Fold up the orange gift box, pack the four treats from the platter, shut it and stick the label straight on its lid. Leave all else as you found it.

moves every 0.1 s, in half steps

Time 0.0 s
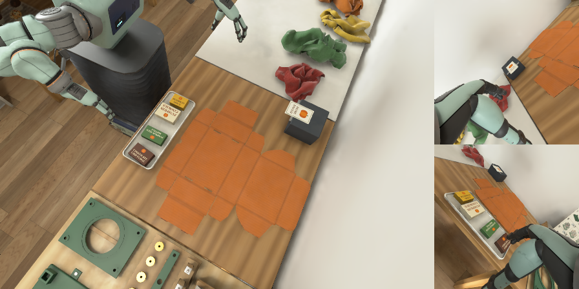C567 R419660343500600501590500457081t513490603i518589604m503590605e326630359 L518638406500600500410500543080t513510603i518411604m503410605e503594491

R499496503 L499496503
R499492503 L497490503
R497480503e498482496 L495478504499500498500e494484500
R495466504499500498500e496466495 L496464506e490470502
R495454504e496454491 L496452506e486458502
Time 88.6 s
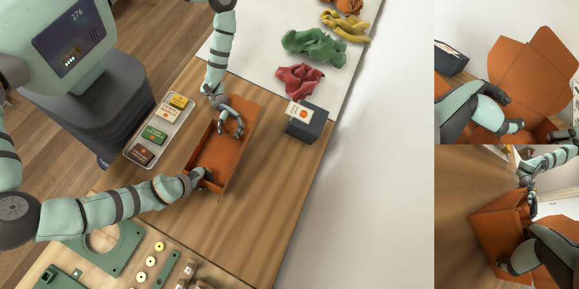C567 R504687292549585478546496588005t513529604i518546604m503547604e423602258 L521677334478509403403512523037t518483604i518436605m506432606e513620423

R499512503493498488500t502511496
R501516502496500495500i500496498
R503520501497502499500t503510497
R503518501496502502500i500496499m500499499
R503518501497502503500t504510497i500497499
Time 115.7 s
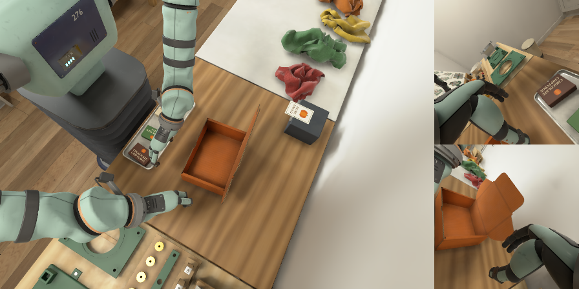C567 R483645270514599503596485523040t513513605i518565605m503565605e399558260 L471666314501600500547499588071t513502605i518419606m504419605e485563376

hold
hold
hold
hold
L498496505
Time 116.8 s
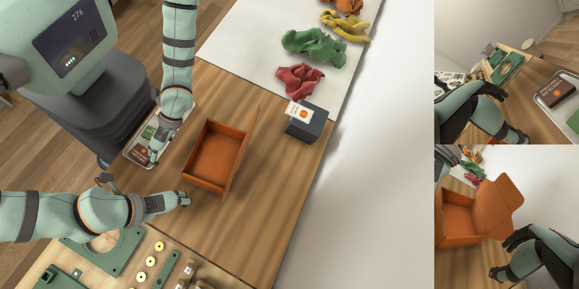C567 R483645270514599503596485523040t513513605i518565605m503565605e399558260 L469666314501600500548499588071t513502605i518419606m504419605e485563376

L440514516499508503500
L419520520500510500500
L418528520500512500500
L426540519498512501500
L448548515498508501500
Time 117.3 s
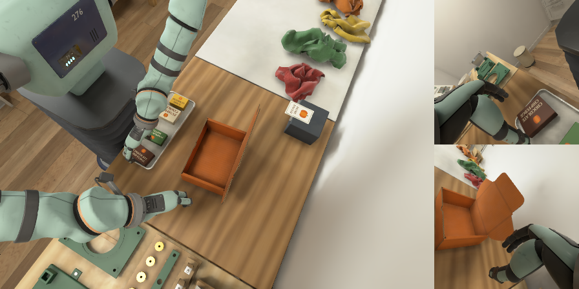C567 R483645270514599503596485523040t513513605i518565605m503565605e399558260 L450674318500600500556500583071t513502605i518419606m504419605e495578378

L477548507
L495534504
L499512503
hold
L499498503
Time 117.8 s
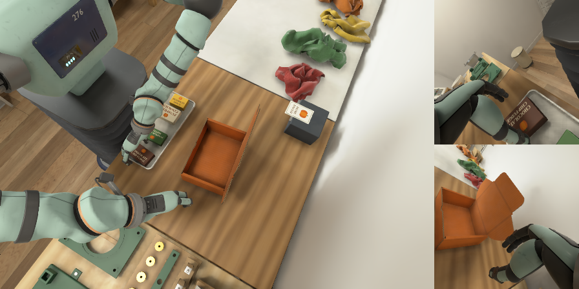C567 R483645270514599503596485523040t513513605i518565605m503565605e399558260 L447681319500600500558500582071t513502605i518419606m504419605e498589378

hold
L500504504t500495500i500503500m500505500
L500514506
L502522506t500495500i500503500
L502526504t500496500i500503500m499505500
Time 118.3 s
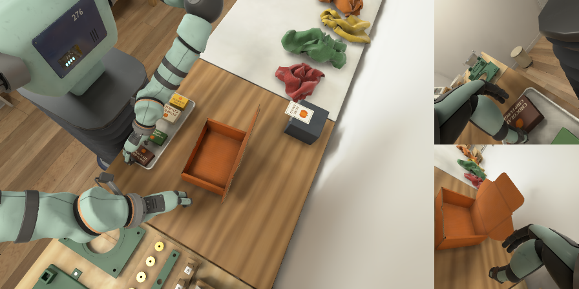C567 R483645270514599503596485523040t513513605i518565605m503565605e399558260 L447685319500600500558500582062t513498605i518422606m504423605e499593378

L499524503t500495500m499505500
L499516503i500503500m500505500
L499508503t500496500i500503500m500505500
L499504503t500496500m500505500
Lt500496500i500503500m500501500
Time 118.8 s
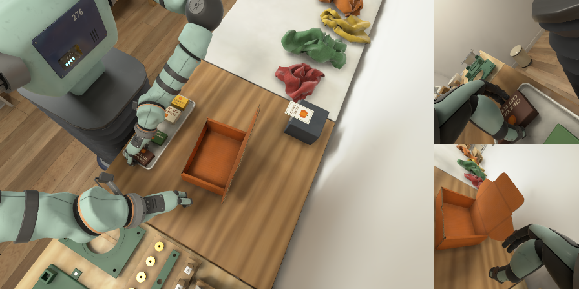C567 R483645270514599503596485523040t513513605i518565605m503565605e399558260 L447689319500600500558500582052t513493605i518426606m503429605e499598378

Lt500501500
Li500503500
Li500503500
Li500503500
Li500504500
hold
Li500499500
Lt500495500i500502500m500502500
Lt500491500i500505500m500503500
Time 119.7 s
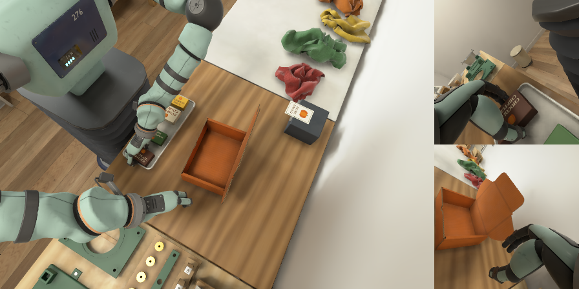C567 R483645270514599503596485523040t513513605i518565605m503565605e399558260 L447689319500600500558500582051t513493605i518430606m503429605e499598378

Lt500489499i500507499m500504499
hold
Lt500491499i500509499m500506499
hold
hold
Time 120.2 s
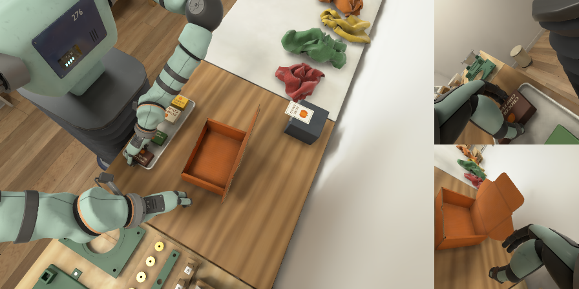C567 R483645270514599503596485523040t513513605i518565605m503565605e399558260 L447689319500600500558500582046t514489604i518430605m503429605e499598378

L500470504
L506440504
L527424498500496500500
L551422492502492499500
L577438488502490499500
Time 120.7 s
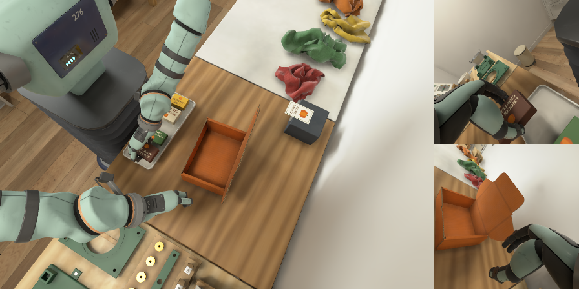C567 R483645270514599503596485523040t513513605i518565605m503565605e399558260 L456673317500600500554500584045t513489605i518432605m503432605e496579379

L598456482500486500500
L607470481500486500500e448444478
L609478482500486500500
L612486483500488500500e493502492
L612492483499488498500e515524500
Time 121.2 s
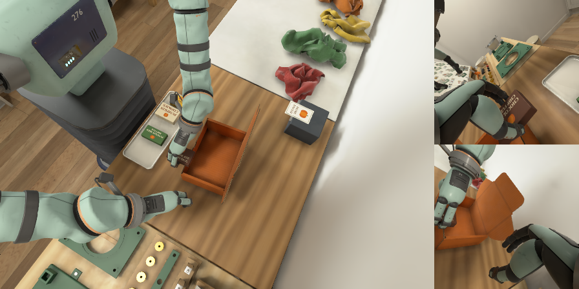C567 R483645270514599503596485523040t513513605i518565605m503565605e399558260 L486667311500600500543500590045t513489605i518432605m503432605e486565375

L608500484499488498500e531540507
L602510485499490498500e537556507
L573536490499492498500e536568505
L542560496e535578505
L517570500e528578506
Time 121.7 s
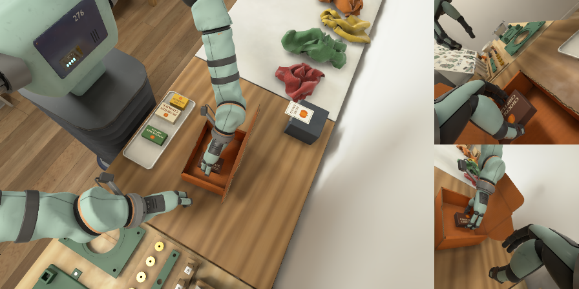C567 R483645270514599503596485523040t513513605i518565605m503565605e399558260 L507677308500600500537500593045t513489605i518432605m503432605e495581377

L503572501e523580504
L497558503e516564507
L495544504e510552504
L497522503
L499504503
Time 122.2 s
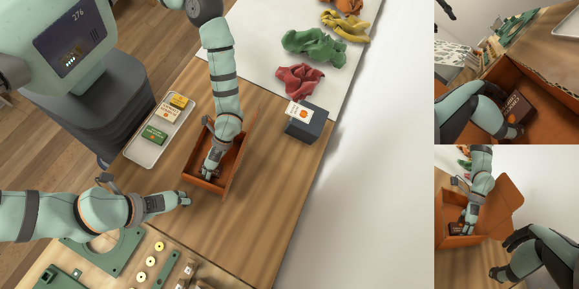C567 R483645270514599503596485523040t513513605i518565605m503565605e399558260 L507689308500600500537500593045t513489605i518432605m503432605e499595378

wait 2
Lt500495500i500503500m500501500
Lt500499500i500499500m500500501
Lt500501500m500499500
Lt500502500i500498500m500498500
Lt500502500i500498500m500498499
Lt500503500i500497500m500497500
Lt500508500i500492500m500492500
Lt500508500
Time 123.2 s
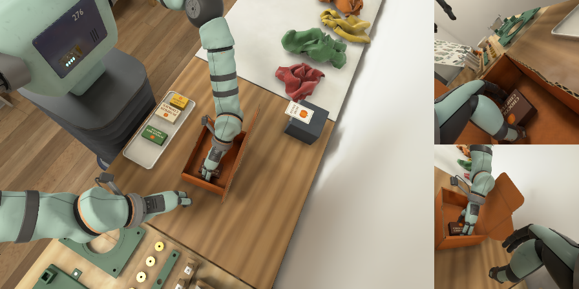C567 R483645270514599503596485523040t513513605i518565605m503565605e399558260 L507690308500600500537500593055t513495605i518426605m503427605e499595378

Lm500494500
hold
L499496503
L499494503
L499480503
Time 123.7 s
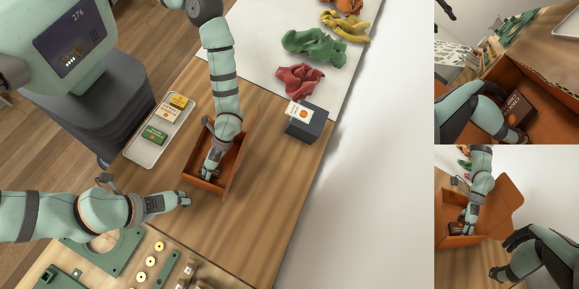C567 R483645270514599503596485523040t513513605i518565605m503565605e399558260 L507689308500600500537500593066t513500605i518422605m503421605e499595378

L499454503
L497424503
L496402506
L478408520
L444434542501502502500
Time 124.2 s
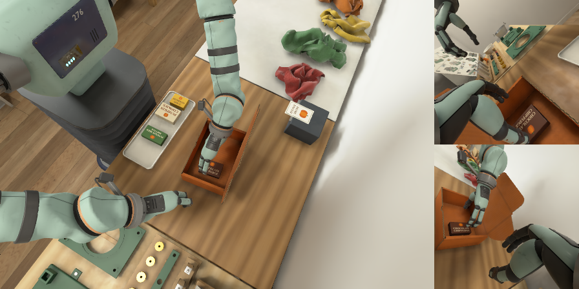C567 R483645270514599503596485523040t513513605i518565605m503565605e399558260 L503668311501600500537500593066t513501605i518422605m503421605e497577381

L420464558501504502500
L410486565501504502500
L406498566501504502500
L403504565501506502500
L399510560501506502500
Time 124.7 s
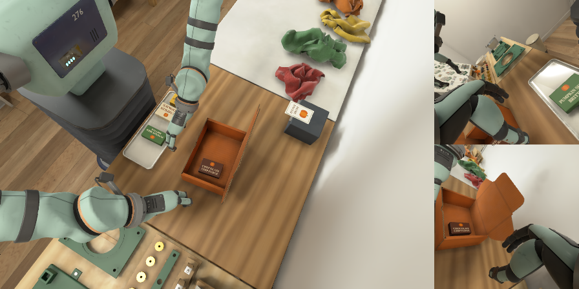C567 R483645270514599503596485523040t513513605i518565605m503565605e399558260 L478666327501600500541500591066t513501605i518422605m503421605e500566393

L394516554501506502500
L402526546500506500500
L414542537
L437552526501504502500
L471552514
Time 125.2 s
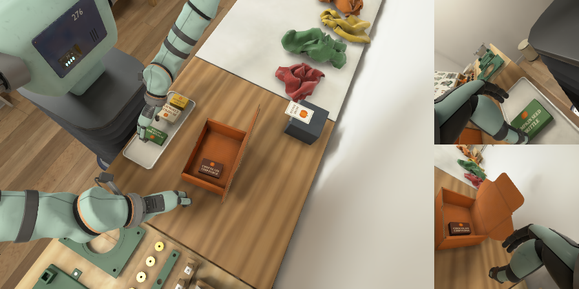C567 R483645270514599503596485523040t513513605i518565605m503565605e399558260 L456677337500600500545500590066t513501605i518421605m503421605e504579392

L493538505e508542493
L499516503e499516492
Le499502498
hold
hold
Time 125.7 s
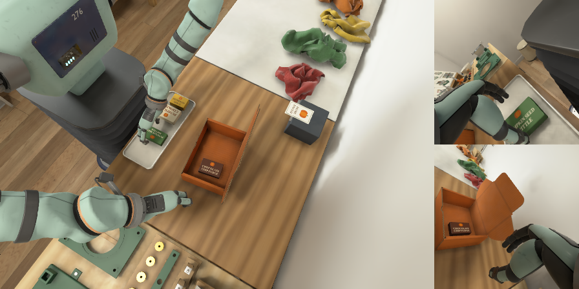C567 R483645270514599503596485523040t513513605i518565605m503565605e399558260 L456681337500600500545500589066t513501605i518421605m503421605e505584390

L500510506t500496500i500505500m500505500
L503522507
L502526504t500496500i500505500m500505500
L499526503t499496500i500505500m500505500
L499520503t499496500i500505500m500505500
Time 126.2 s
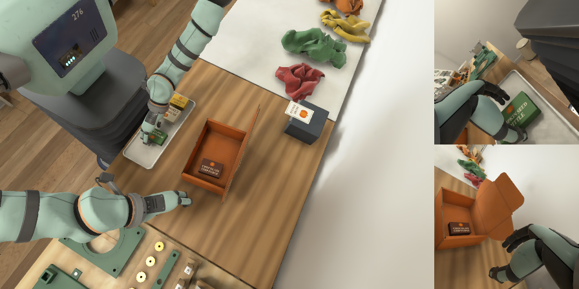C567 R483645270514599503596485523040t513513605i518565605m503565605e399558260 L456688338500600500545500590054t513495605i518429605m503428605e506591391

L499512503t500496500i500505500m500505500
L499504503t500496500i500505500m500505500
L499500503t500496500i500505500m500505500
Lt500496500i500505500m500505500
Lt500496500i500505500m500505500
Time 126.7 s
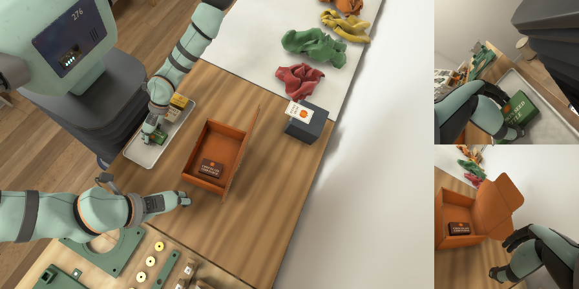C567 R483645270514599503596485523040t513513605i518565605m503565605e399558260 L456689338500600500545500589044t513491605i518435605m503435605e506593391

Lt500499500i500501500m500499500
Lt500494500i500502500m500500499
Lt500490499i500505499m500501499
L499498503t501488499i500507499m500503500
hold
Lt501489499i499509499m500505500
L499492503m500505499
L499470503
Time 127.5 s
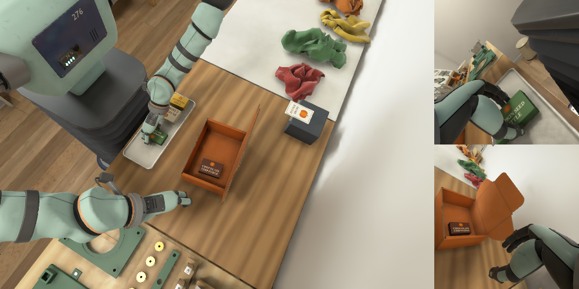C567 R483645270514599503596485523040t513513605i518565605m503565605e399558260 L456689338500600500545500589041t513490605i518436606m503435605e506592391

L503444501
L523426493
L549422482500498500500
L574436474500494500500
L592454471500494500500
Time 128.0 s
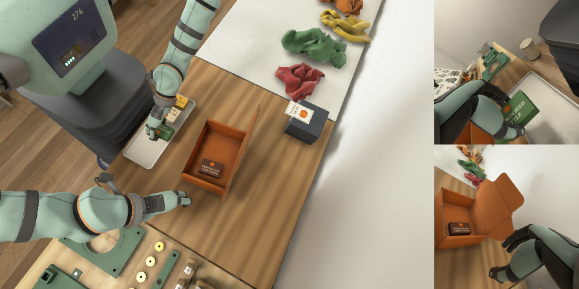C567 R483645270514599503596485523040t513513605i518565605m503565605e399558260 L466672334500600500543500590041t513490605i517436606m503436605e503573394

L603470473500496500500
L607480476500496500500
L609486482499494498500
L610492488
L608500491500496500500e511526500
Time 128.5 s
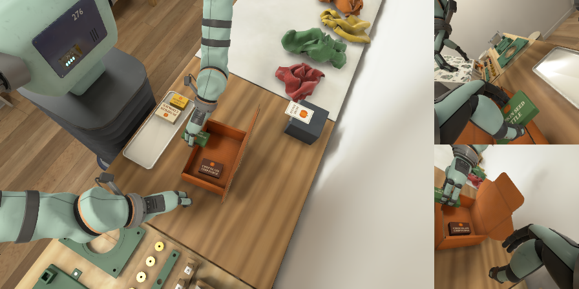C567 R483645270514599503596485523040t513513605i518565605m503565605e399558260 L497667327500600500539500592041t513490605i517436606m503436605e502568395

L601512494500496500500
L572536497499496498500
L538560498
L513570501
L501570502
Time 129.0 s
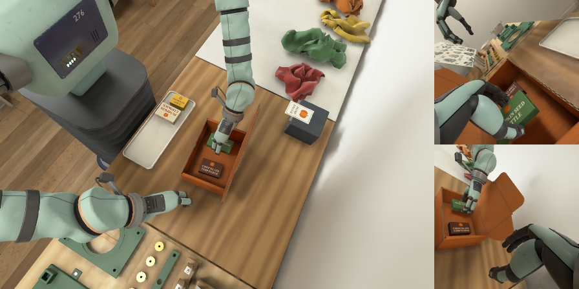C567 R483645270514599503596485523040t513513605i518565605m503565605e399558260 L514679326500600500537500593041t513490605i517436606m503436605e506583393

L496558502
L496542502
L497522503
hold
hold
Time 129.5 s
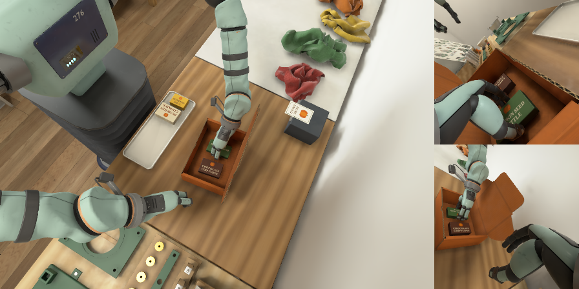C567 R483645270514599503596485523040t513513605i518565605m503565605e399558260 L514689325500600500537500593041t513490605i517436606m503436605e507592392

Lt500491499i500506499m500503499
Lt500497500i500502500m500501500
Lt500501500i500499500m500499500
L499496503t500501500i500499500m500499500
Lt500502500i500498500m500498500
Lt500502500i500498500m500497500
Lt500505500i500493500m500493500
Lt500509500i500487500m500489500
Lt500514500i500484500m500485500
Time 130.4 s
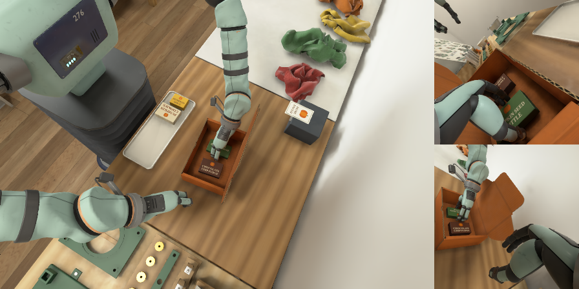C567 R483645270514599503596485523040t513513605i518565605m503565605e399558260 L514689325500600500537500593056t513497605i518428606m503428605e507592392

Li500487499m500487500
Lt500505499i500493499m500490499
Lt500501500m501493500
Lm501495500
hold
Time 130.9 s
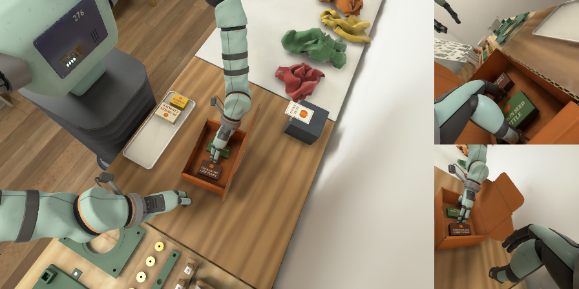C567 R483645270514599503596485523040t513513605i518565605m503565605e399558260 L514689326500600500537500593080t512507604i518415605m504413605e507592392

L499490503
L499466503m500500499
L499440503m500502500
L497414503m500503500
L489400509
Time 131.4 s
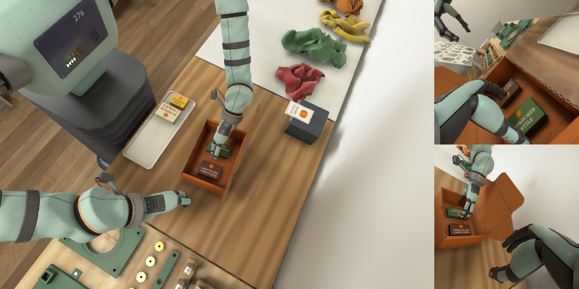C567 R483645270514599503596485523040t513513605i518565605m503565605e399558260 L514677326501600500537500593080t512507604i518415605m504413605e506581394

L462420528500502500500
L435450552501504502500
L419476565501506502500
L412494570501506502500
L408502572501506502500
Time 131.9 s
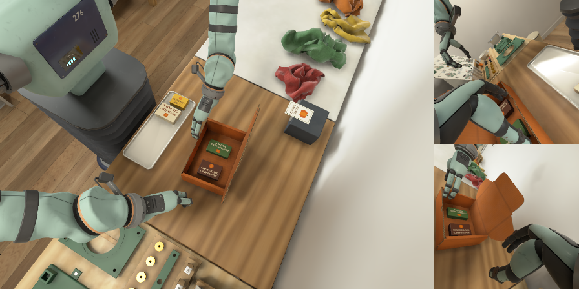C567 R483645270514599503596485523040t513513605i518565605m503565605e399558260 L496666339501600500540500592079t512507604i518415605m504414605e504566406

L407506570502506499500
L407512568502508499500
L408520565501508502500
L417536557501508502500
L433550547501506502500
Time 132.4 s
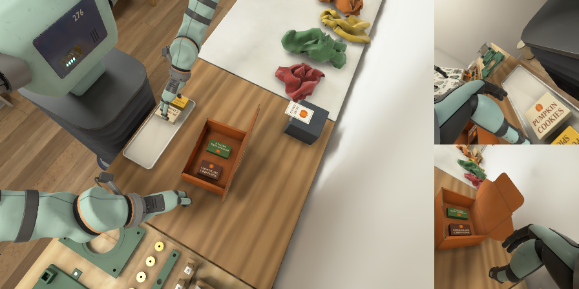C567 R483645270514599503596485523040t513513605i518565605m503565605e399558260 L472671356501600500546499589079t512507604i518415605m504414605e509571416

L459552527
L485546510
L497528503
L499508503
hold
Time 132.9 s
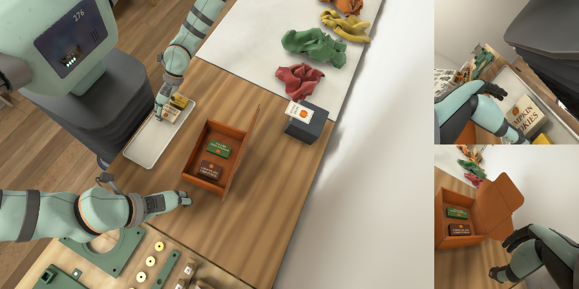C567 R483645270514599503596485523040t513513605i518565605m503565605e399558260 L466681360500600500547500588079t512507604i518415605m504414605e513584416

hold
hold
hold
L502498499
hold
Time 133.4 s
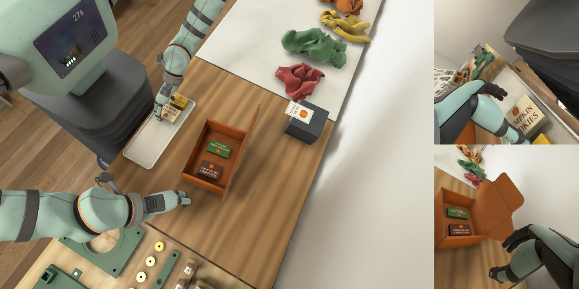C567 R483645270514599503596485523040t513513605i518565605m503565605e399558260 L467681360500600500547500588079t512507604i518415605m504414605e513584416

hold
L499496503
hold
L499498503
L497502499t500495500i500506500m500505500
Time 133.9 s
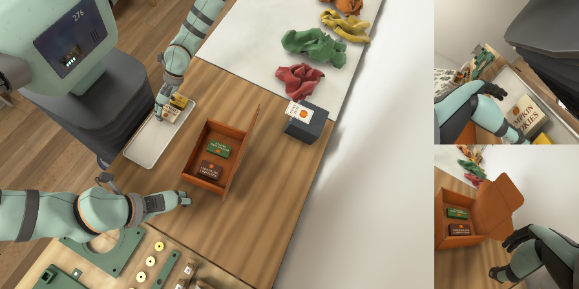C567 R483645270514599503596485523040t513513605i518565605m503565605e399558260 L467681360500600500547500588079t512507604i518415605m504415605e513584416

L497506493
L497510493t500496500i500505500m500505500
L497512497t500496500i500505500m500505500
L498514501t500496500i500505500m500505500
L499522503t500496500i500505500m500505500
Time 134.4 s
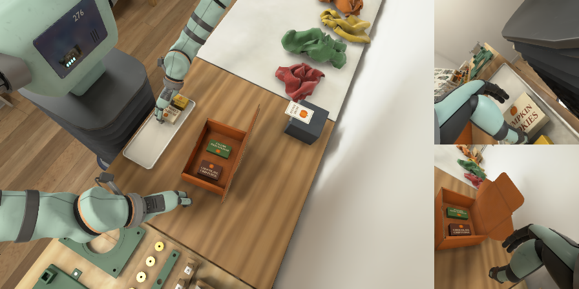C567 R483645270514599503596485523040t513513605i518565605m503565605e399558260 L466685358500600500547500588062t513499605i518425605m504423605e513587414

L499524503t500496500i500505500m500505500
L499516503t500501500i500505500m499505500
L499508503t500501500i500505500m499505500
L500502504i500505500m500505500
Li500505500m500505500
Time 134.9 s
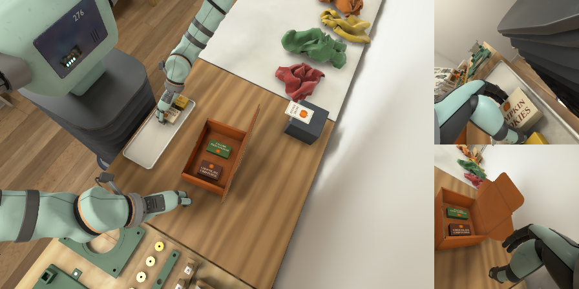C567 R483645270514599503596485523040t513513605i518565605m503565605e399558260 L467689359500600500547500588055t513499605i517432605m503431605e514592414

L500498504i500505500m500505500
Li500499500m500505500
Lm500505500
L499498503t500496501i500502500m501500500
Lt500491501i500506500m500500499
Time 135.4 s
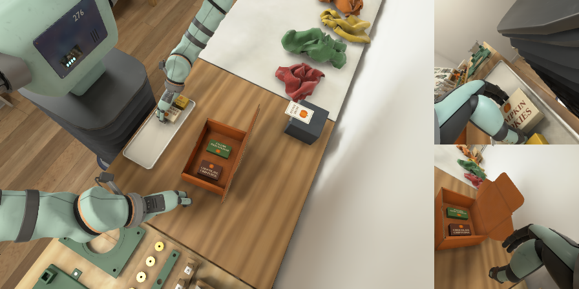C567 R483645270514599503596485523040t513513605i518565605m503565605e399558260 L467689359500600500547500588054t513500605i517433605m504434605e514592415

Lt500486500i500509499m500502499
Lt500488500i500507499
Lm500504500
Lt501490500
hold
L496498502
hold
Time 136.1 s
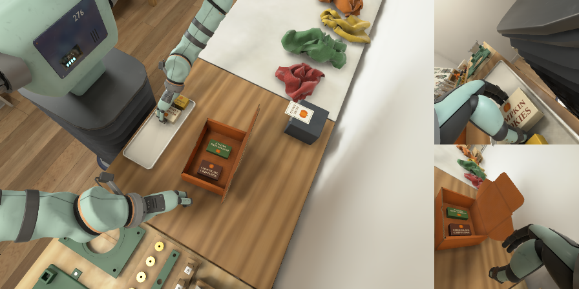C567 R483645270514599503596485523040t513513605i518565605m503565605e399558260 L466689359500600500547500588051t513498605i518435605m503434605e514592415

hold
hold
L499470503
L502440499
L521424487500498500500
L543422472500496500500
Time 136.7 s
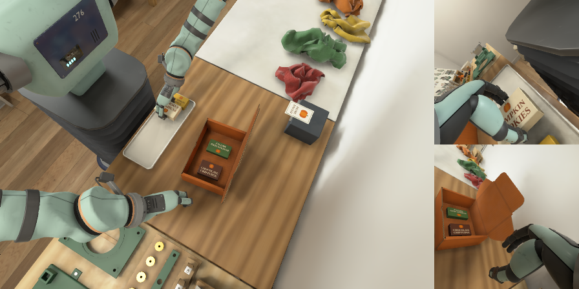C567 R483645271514599503596485523040t513513605i518565605m503565605e399558260 L469679358500600500546500589051t513498605i518435605m503434605e512581415

L562438456500496500500
L575454439500494500500
L578470427500494500500
L573480419500494500500
L563488412499494498500
